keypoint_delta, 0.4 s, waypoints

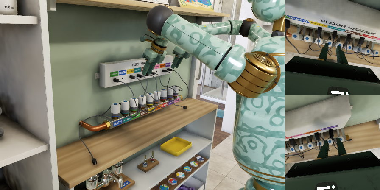R 194 232 1329, -32 91 28, 66 0 75, 27. L 33 232 1125, -32 91 28, 66 0 75, 27. Base. Camera 515, 1 30 96, 100 -5 0

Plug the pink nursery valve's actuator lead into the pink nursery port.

R559502456498499501498499501 L541516435484502484502502471
